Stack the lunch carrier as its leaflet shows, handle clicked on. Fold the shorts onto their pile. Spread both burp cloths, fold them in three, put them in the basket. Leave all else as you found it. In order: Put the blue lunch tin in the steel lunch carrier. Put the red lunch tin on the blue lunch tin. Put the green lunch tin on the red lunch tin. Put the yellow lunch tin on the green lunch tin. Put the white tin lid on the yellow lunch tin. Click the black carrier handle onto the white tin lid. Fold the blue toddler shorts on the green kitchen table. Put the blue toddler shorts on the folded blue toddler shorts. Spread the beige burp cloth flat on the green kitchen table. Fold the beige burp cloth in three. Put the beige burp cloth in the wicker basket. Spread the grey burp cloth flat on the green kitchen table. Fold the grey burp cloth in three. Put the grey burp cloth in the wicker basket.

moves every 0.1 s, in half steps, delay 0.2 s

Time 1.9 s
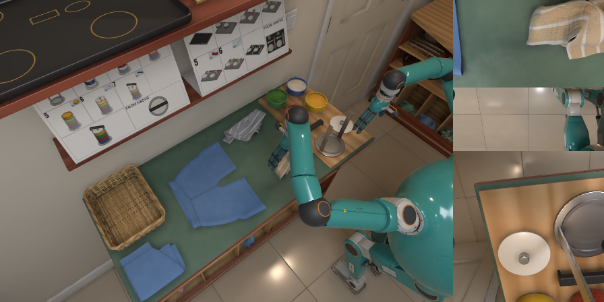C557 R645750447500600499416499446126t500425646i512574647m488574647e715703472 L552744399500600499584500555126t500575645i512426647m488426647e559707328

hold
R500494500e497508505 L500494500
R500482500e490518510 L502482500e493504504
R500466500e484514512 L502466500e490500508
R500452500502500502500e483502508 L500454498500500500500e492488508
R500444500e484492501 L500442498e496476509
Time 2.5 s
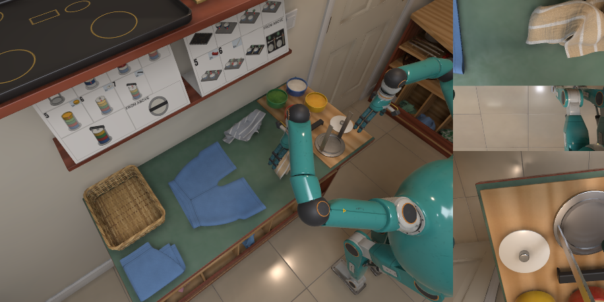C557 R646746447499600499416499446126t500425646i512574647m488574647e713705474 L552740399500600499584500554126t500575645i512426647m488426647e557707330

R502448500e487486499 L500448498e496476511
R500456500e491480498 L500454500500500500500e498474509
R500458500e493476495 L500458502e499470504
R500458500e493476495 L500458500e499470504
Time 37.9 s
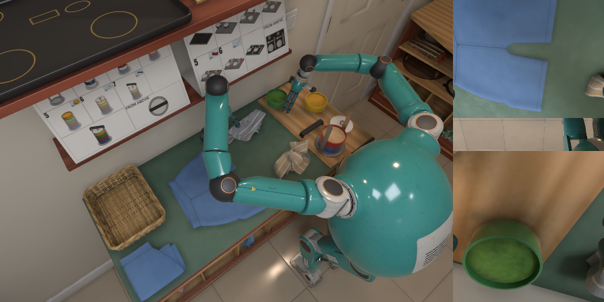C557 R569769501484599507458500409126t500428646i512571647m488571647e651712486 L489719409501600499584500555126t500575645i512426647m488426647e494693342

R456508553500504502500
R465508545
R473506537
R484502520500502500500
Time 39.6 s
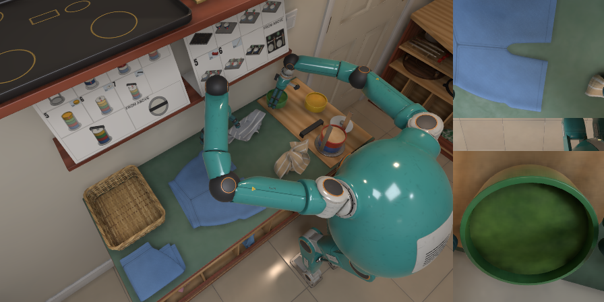C557 R558779515485599507455500411126t500428646i512571647m488571647e634718480 L489719409501600499584500555126t500575645i512426647m488426647e494692342

Rt500504500i500496500m500497500
Rt500505500i500495500m500496500
hold
Rt500503500i500496500m500496500
Rt500503500i500496500m500496500
Ri500496500
Rt500502499i500496499m500497499
Rt500503499i500496499m500497499
Ri500500499m500497500
Rt500504500i500501500m500495500
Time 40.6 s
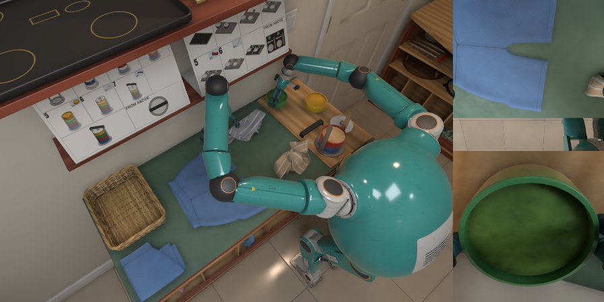C557 R558780515485599507455500411107t500437645i512561646m488561647e634718480 L489719409501600499584500555126t500575645i512426647m488426647e494692342

Rt500499500m500495500
Rt500504501i500494501m500497500
Rt500514503i500486502m500490502
Rt500526502i500479502m500483502
Rt500528501i500479501m500480502
Rt500528500i500478501m500479501
hold
Ri500477501
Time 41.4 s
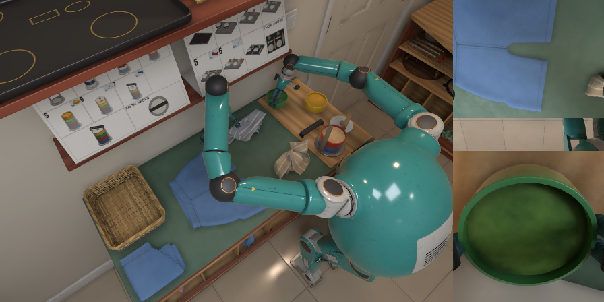C557 R558779515485599507455500411102t500439646i512559647m488559647e634718480 L489719409501600499584500555126t500575645i512426647m488426647e494692342

hold
R502496498
R505476495
R514452489
R531444466502500502500e554462523
R549452444
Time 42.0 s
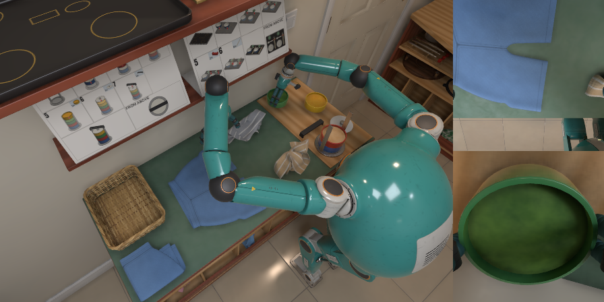C557 R559775514485599507455500411102t500439646i512559647m488558647e637716481 L489719409501600499584500555126t500575645i512426647m488426647e494692342

R559456432
R560458429
R557450432500492498500
R553442435500486498500e557466506
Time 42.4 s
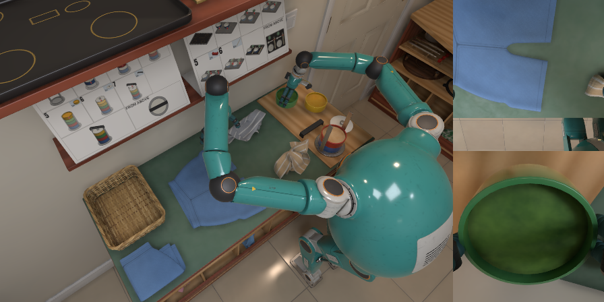C557 R571765500484598508455500411102t500439646i512559647m488558647e654709486 L489719409501600499584500555126t500575645i512426647m488426647e494692342

R550434438500482500500e549460501
R546432441498480500500e545462498
R544428441498478498500
R544430441500478498500
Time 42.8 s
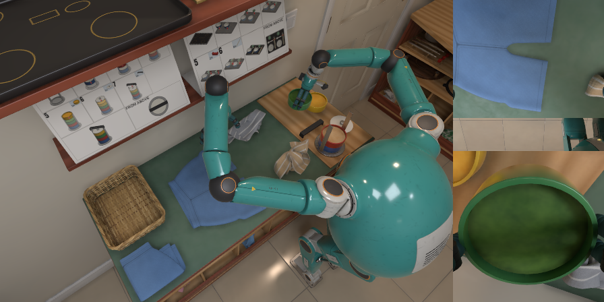C557 R581751486483598507466500406102t500439646i512559647m488558647e665701487 L489719409501600499584500555126t500575645i512426647m488426647e494692342

R545428443500478500500
R546430441500478500500
R549442434500482498500
R552456429498486498500e534468488
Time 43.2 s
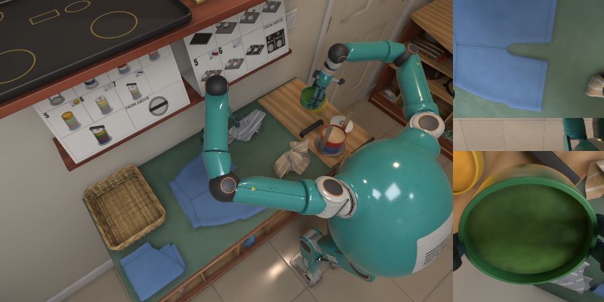C557 R591736473482598504482501402102t500439646i512559647m488558647e673694486 L489719409501600499584500555126t500575645i512426647m488426647e494692342

R557474424498488500500
R559490423500492500500
R555498426500496498500
R550498432500496498500
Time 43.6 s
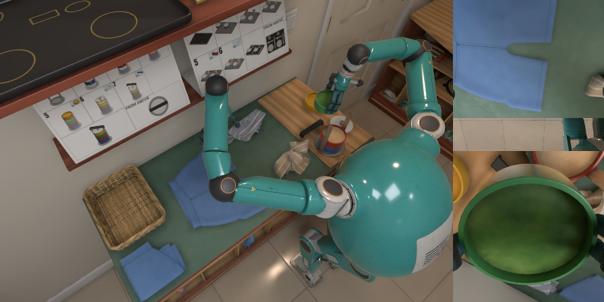C557 R604730457482598502491501400102t500439646i512559647m488558647e681689483 L489719409501600499584500555126t500575645i512426647m488426647e494693342

R539498444
R528498461498498500500
R514500479
R505500493
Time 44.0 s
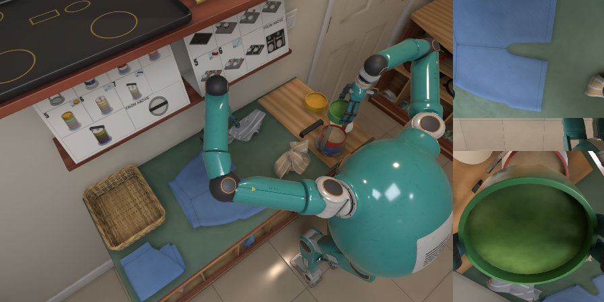C557 R613730445482598502493501400102t500439646i512559647m488558647e685687482 L489719409501600499584500555126t500575645i512426647m488426647e494693342

hold
hold
R498500500500486500500
R498504500500470500500e504502499
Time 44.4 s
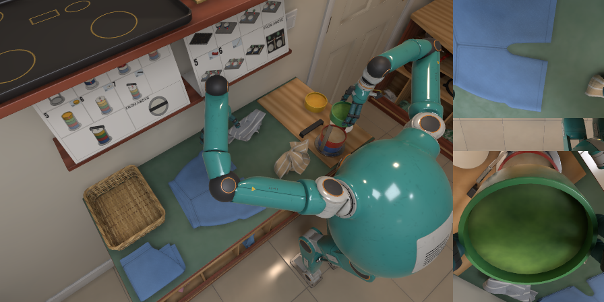C557 R613730444483598501493500400102t500439646i512559647m488558647e685687482 L489719409501600499584500555126t500575645i512426647m488426647e494693342

R500504500500466498500
R500504502500466500500
R500506500500466500500
R500510500500470500500
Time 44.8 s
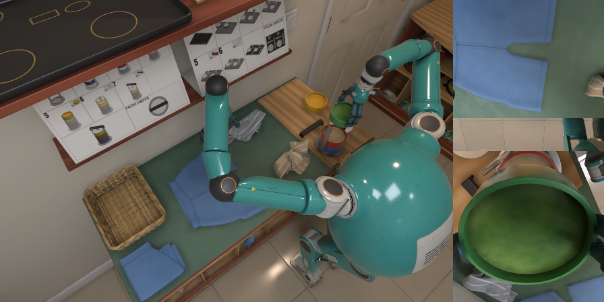C557 R613731444483598497517500401102t500439646i512559647m488558647e686689482 L489719409501600499584500555126t500575645i512426647m488426647e494693342

R500528500500482500500
R500550500
R500560500
R500562500500500500500
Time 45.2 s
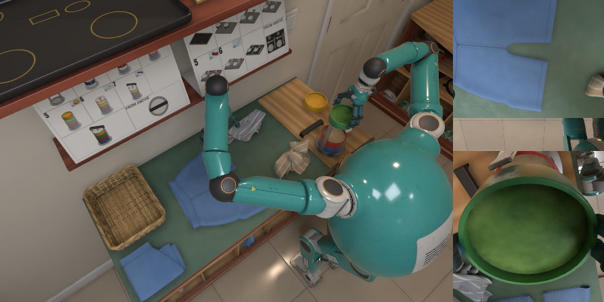C557 R613738444483598495531500405102t500439646i512559647m488558647e686693483 L489719409501600499584500555126t500575645i512426647m488426647e494693342

R500560500
R498556500
R498546500
R500534500e505512503
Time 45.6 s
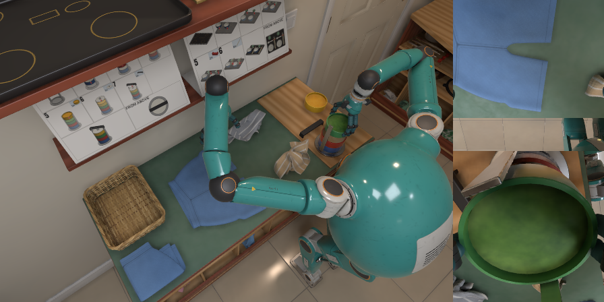C557 R613752444484598495531500405102t500439646i512559647m488558647e686700485 L489719409501600499584500555126t500575645i512426647m488426647e494693342

R502524500
R502516500
R500514500
R498510500
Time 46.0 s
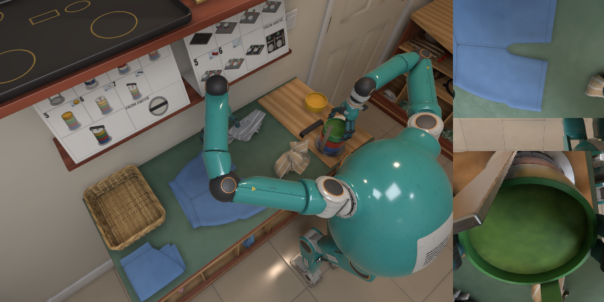C557 R613758444484598495531500405102t500439646i512559647m488558647e686703485 L489719409501600499584500555126t500575645i512426647m488426647e494692342

R500506500
hold
hold
R500504502t500513501i500488501m500489501
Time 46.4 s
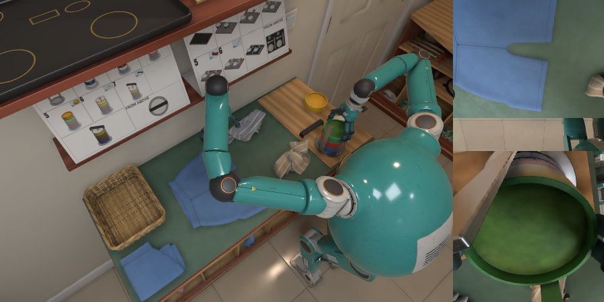C557 R613759444483598494531500405102t500439646i512559647m488558647e686703486 L489719409501600499584500555126t500575645i512426647m488426647e494692342

Rt500499500i500500501m500500501
Rt500499500i500502500m500501500
R500502500t500498500i500503500m500503500
Rt500497500i500503500m500503500
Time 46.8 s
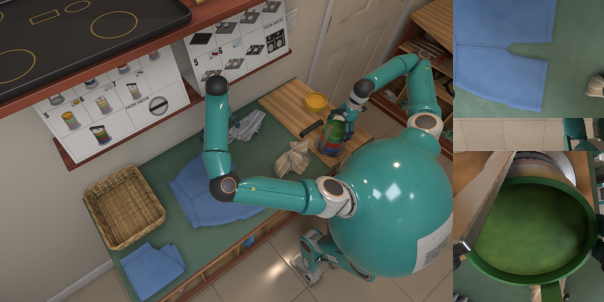C557 R613759444484598494531499405106t500437646i512561647m488560647e686704486 L489719409501600499584500555126t500575645i512426647m488426647e494692342

Rt500493500i500507500m500508500
Rt500491500i500509500m500509500
Rt500494500
Ri500503500
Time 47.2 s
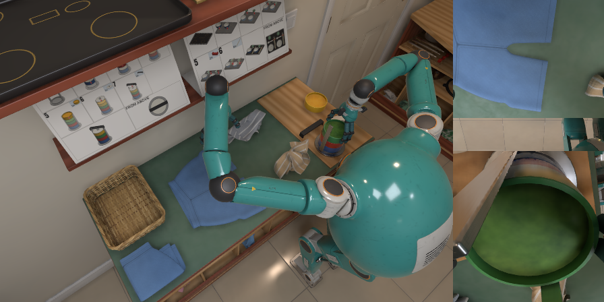C557 R613760444484598495531500405120t500431645i512567647m488568647e686704486 L489719409501600499584500555126t500575645i512426647m488426647e494692342

hold
hold
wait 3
R500474500
R500444500
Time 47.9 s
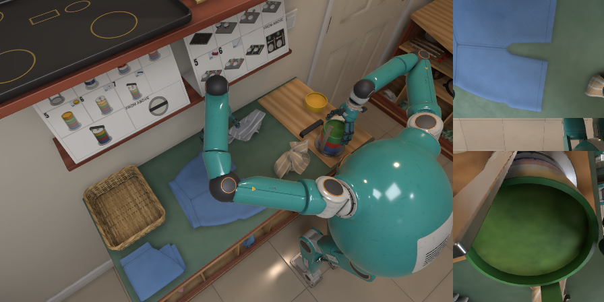C557 R613760444484598495531500405126t500428645i512571647m488571647e686704486 L489719409501600499584500555126t500575645i512426647m488426647e494692342

R500422500
R502410500
R501404506
R497410515500502498500e499456488
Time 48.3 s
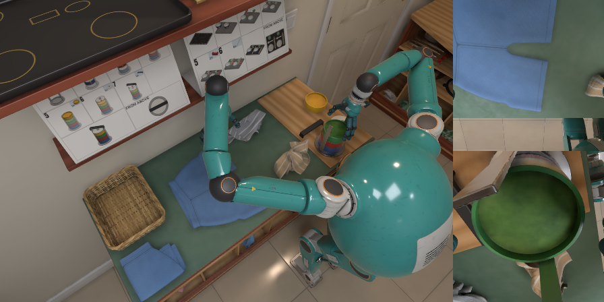C557 R613746444483598495531500405126t500428645i512571647m488571647e686696484 L489719409501600499584500555126t500575645i512426647m488426647e494692342

R491444545500512492500
R486480577501522487500
R484502594503524485500
R483510600503526485500
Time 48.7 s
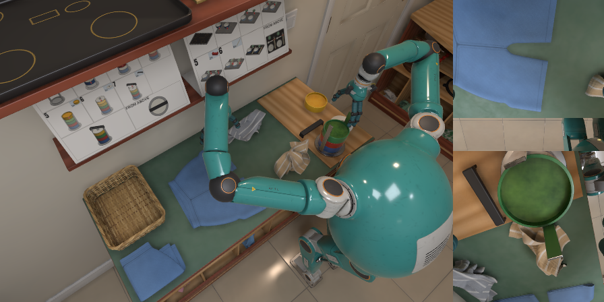C557 R612731451487599496525499403126t500428645i512571647m488571647e685691483 L489719408501600499584500555126t500575645i512426647m488426647e494693342

R483514598503526485500
R484522596503524487500
R487538589504518491500e485512505
R492552584503510497500
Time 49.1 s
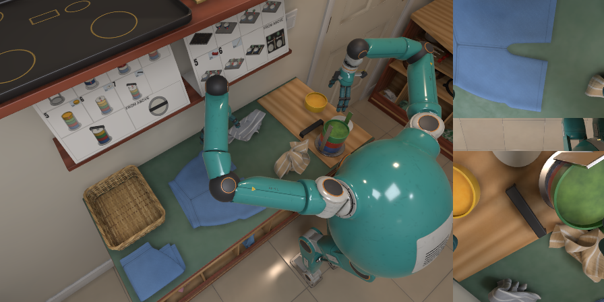C557 R609733472498600498506498400126t500428645i512571647m488571647e681694485 L489719409501600499584500555126t500575645i512426647m488426647e494693342

R495562579502508500500
R494566577500506502500
R494566577500506502500
R496566573500506500500
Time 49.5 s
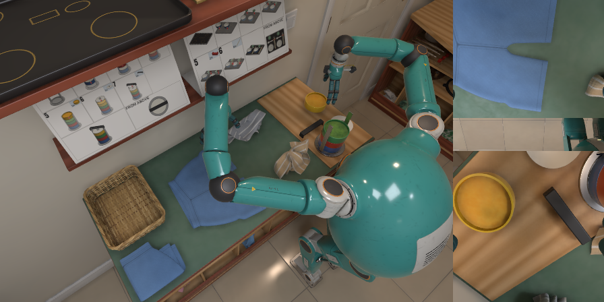C557 R607745490501600499497499400126t500428645i512571647m488571647e680700486 L489719409501600499584500555126t500575645i512426647m488426647e494693342

R496570556502506500500
R496572540
R497562523
R498548511
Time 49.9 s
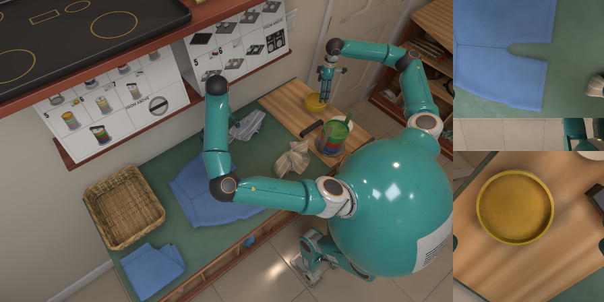C557 R606760505500600500493500400126t500428645i512571647m488571647e678707487 L489719409501600499584500555126t500575645i512426647m488426647e494692342

R499526504
hold
hold
hold
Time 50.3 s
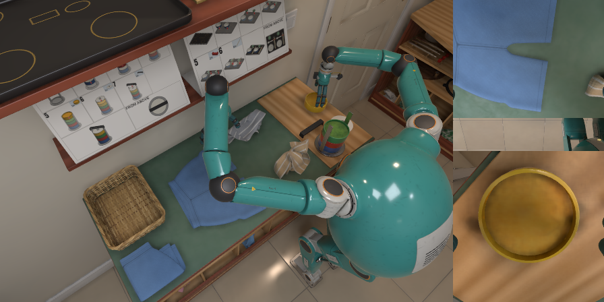C557 R606769507500600500493500400126t500428645i512571647m488571647e678711488 L489719409501600499584500555126t500575645i512426647m488426647e494692342

hold
R502514498e502498500
R502530498
R502538500
R500540500
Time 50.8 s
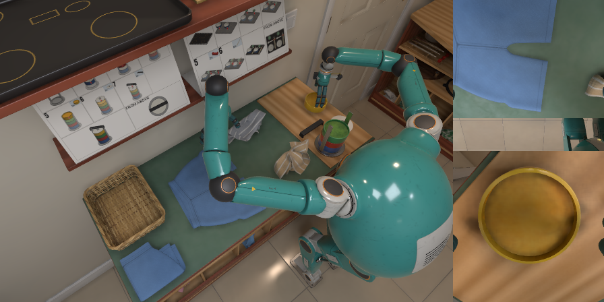C557 R606771507500600500493500400126t500428645i512571647m488571647e678711488 L489719409501600499584500555126t500575645i512426647m488426647e494692342

R500534500
R500526500
R500516500
hold
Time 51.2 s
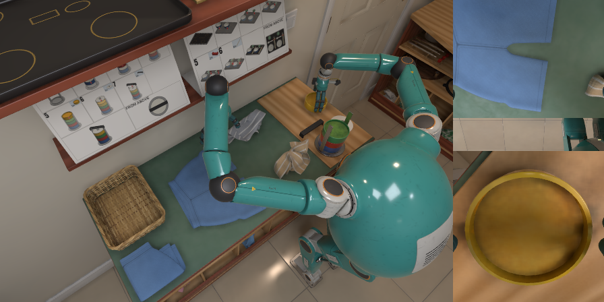C557 R606778507500600500493500400126t500428645i512571647m488571647e678714488 L489719409501600499584500555126t500575645i512426647m488426647e494692342

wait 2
Rt500505500i500495500m500495500
hold
Rt500505500i500495500m500495500
Rt500503500i500496500m500496500
Rt500503500i500495500m500495500
hold
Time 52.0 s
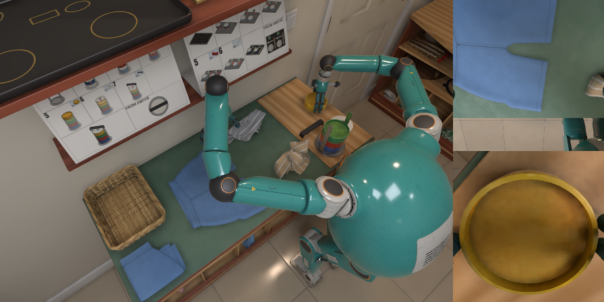C557 R606780507500600500493500400110t500435646i512562647m488562647e678715488 L489719409501600499584500555126t500575645i512426647m488426647e494692342

Rt500503500i500496500m500496500
Rt500503500i500496500m500496500
Rt500503500i500495500m500496500
Rt500503501i500497501m500498501
Rt500513502i500491501m500491501
Rt500524502i500483502m500483502
Rt500527501i500480501m500480501
Rt500527501i500478501m500478501
Rt500527500
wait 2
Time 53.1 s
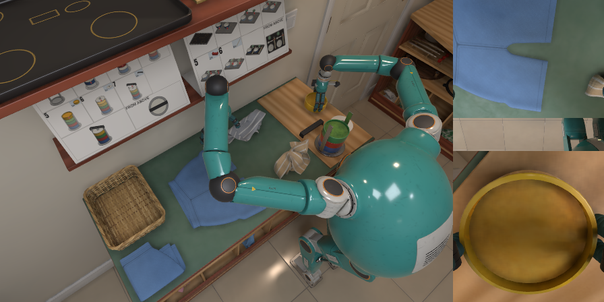C557 R606780507500600500493500400102t500439646i512559647m488559647e678715488 L489719409501600499584500555126t500575645i512426647m488426647e494692342

R500474498
R501448496
R499426488
R503418477
R504416464e509460496
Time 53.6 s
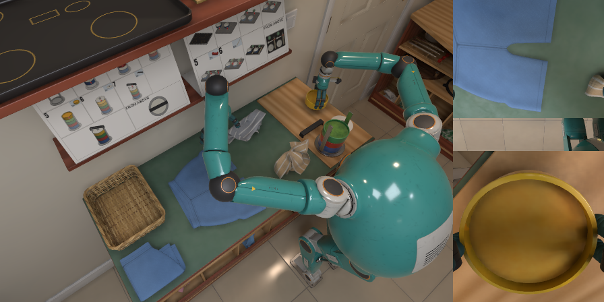C557 R606770506500600500494500400102t500439646i512559647m488559647e679711488 L489719409501600499584500555126t500575645i512426647m488426647e494692342

R503422450e507456494
R504426442
R505426438
R507430437
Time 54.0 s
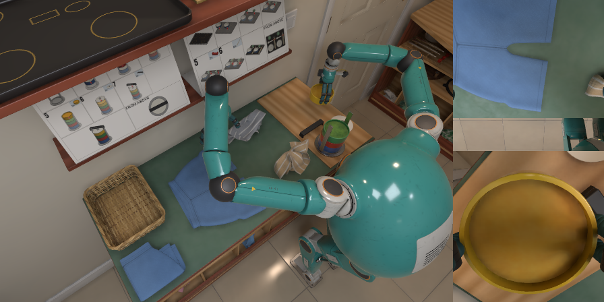C557 R607753496500600500493500400102t500439646i512559647m488559647e681702486 L489719409501600499584500555126t500575645i512426647m488426647e494692342

R505428438
R504432436
R505440431
R507454423
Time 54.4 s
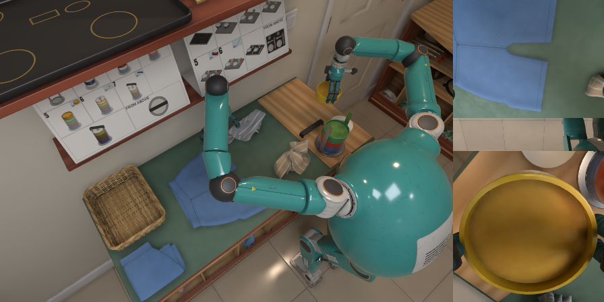C557 R608738482500600500493500400102t500439646i512559647m488559647e681696485 L489719409501600499584500555126t500575645i512426647m488426647e494692342

R510470414500500500500e498470492
R513486409
R513494411
R512498415
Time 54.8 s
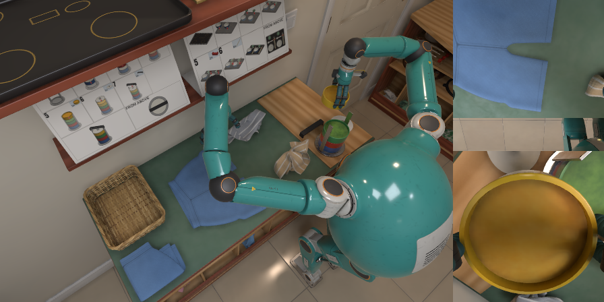C557 R610731463500600501493500400102t500439646i512559647m488559647e680690484 L489719409501600499584500555126t500575645i512426647m488426647e494693342

R510500424
R507500439
R505500456
R503498479
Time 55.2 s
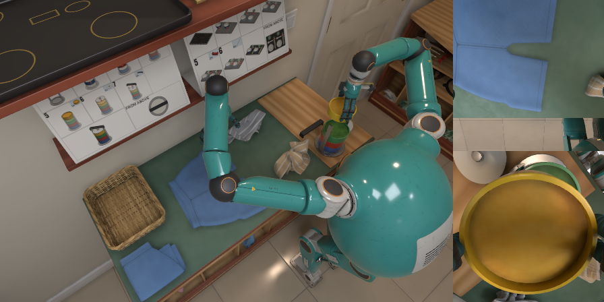C557 R613731447500600500493500400102t500439646i512559647m488559647e676687483 L489719409501600499584500555126t500575645i512426647m488426647e494693342

R501498494
hold
hold
R500522500
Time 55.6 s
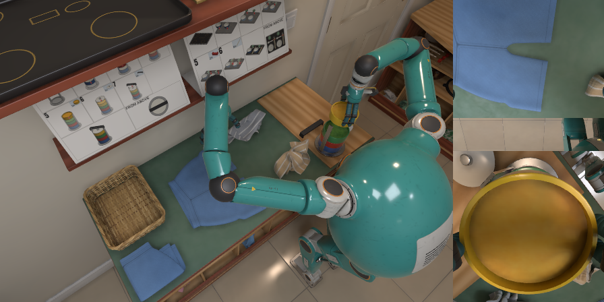C557 R613730444500600500493500400102t500439646i512559647m488559647e674686483 L489719409501600499584500555126t500575645i512426647m488426647e494693342

R500546500
R502558500e504522507
R500556500e501520506
R500548500
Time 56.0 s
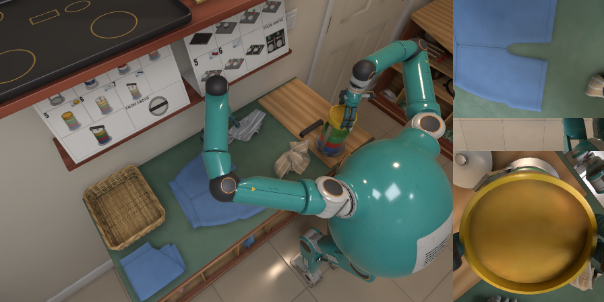C557 R613739444500600500493500400102t500439646i512559647m488559647e675690484 L489719409501600499584500555126t500575645i512426647m488426647e494692342

R500538500
R500526500
R500518500
R500514500
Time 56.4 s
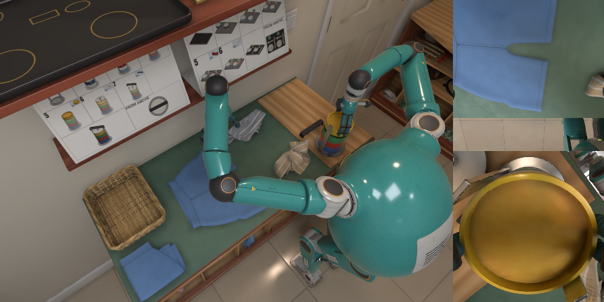C557 R613748444500600500493500400102t500439646i512559647m488559647e674694485 L489719409501600499584500555126t500575645i512426647m488426647e494692342

R500512500
R500506500
hold
hold
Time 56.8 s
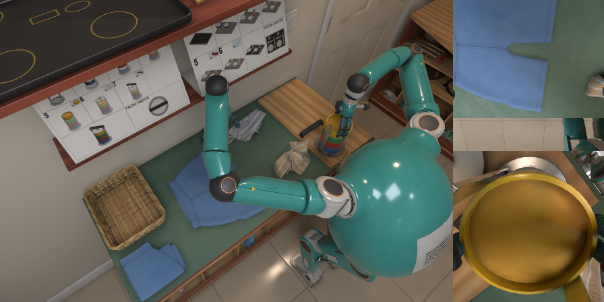C557 R613750444500600499493499400102t500439646i512559647m488559647e674696486 L489719409501600499584500555126t500575645i512426647m488426647e494692342

R500500500t500520501i500483501m500483501
Rt500507501i500494501m500494501
Rt500499500i500501500m500501500
Rt500498500i500502500m500502500
Rt500497500i500503500m500503500
Rt500497500i500504500m500504500
Rt500491500i500510500m500510500
Ri500508500m500508500
Rt500495500
hold
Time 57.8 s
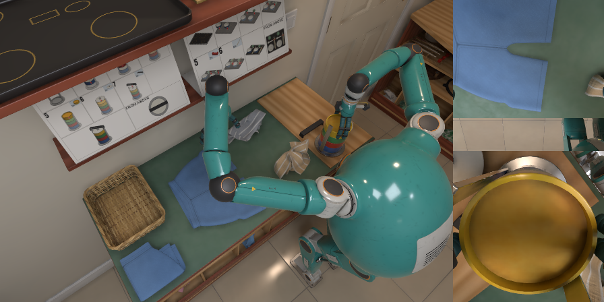C557 R613750444500600500493500400119t500431646i512568647m488567647e674696486 L489719409501600499584500555126t500575645i512426647m488426647e494692342

hold
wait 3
R500474500
R500444500
R500426500
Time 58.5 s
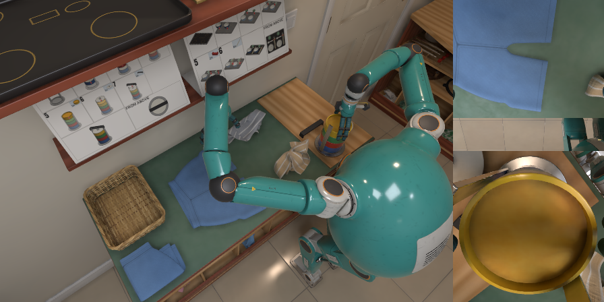C557 R613750444500600500493500400125t500428646i512570647m488570647e674695486 L489719409501600499584500555126t500575645i512426647m488426647e494692342

R502426500
R502454500
R500484500e499486494
hold
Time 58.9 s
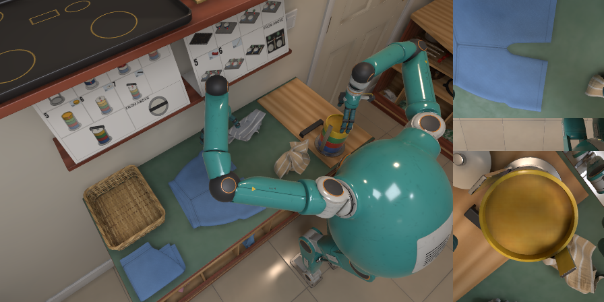C557 R613735444500600500493500400125t500428646i512570647m488570647e675688484 L489719409501600499584500555126t500575645i512426647m488426647e494692342

hold
R513496520500486500500t500505500i500496500m500496500
R523492538500472500500t500512500i500488500m500489500
R528490545500468500500t500512500m500489500
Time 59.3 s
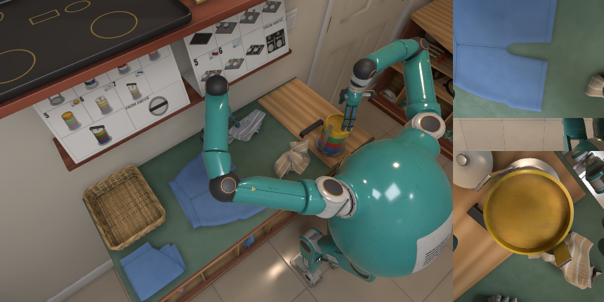C557 R613734444500600500495500400125t500428646i512570647m488570647e677688483 L489719409501600499584500555126t500575645i512426647m488426647e494693342

R531490546500468500500t500509500i500489500m500490500
R531496548500468500500t500506500i500489500m500490500
R532500550502466500500t500505500i500489500m500489500
R534506552502466500500t500505500i500489500m500489500
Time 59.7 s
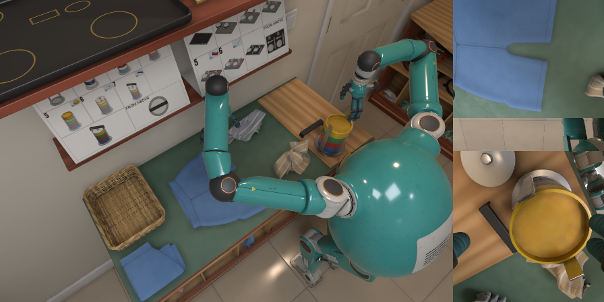C557 R620732454500600499519499402099t500441646i512557647m488558647e688691483 L489719409501600499584500555126t500575645i512426647m488426647e494693342

R536512553500466498500t500507500i500489500m500489500e552508484
R534518552500466498500t500508500i500489500m500489500
R531522546500468500500t500508500i500490500m500489500
R525532540500472500500t500508500i500495500m500495500
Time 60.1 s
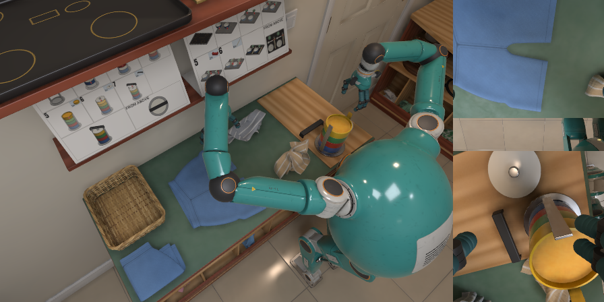C557 R627734466500600500543500410080t500448646i512544647m488545647e699694480 L489719409501600499584500555126t500575645i512426647m488426647e494693342

R521540528500480500500t500508500i500496500m500496500
R512550518502490500500t500509500
R506558509t500500499i500496499m500496499
R501562504500500500500t500507499i500491499m500491499
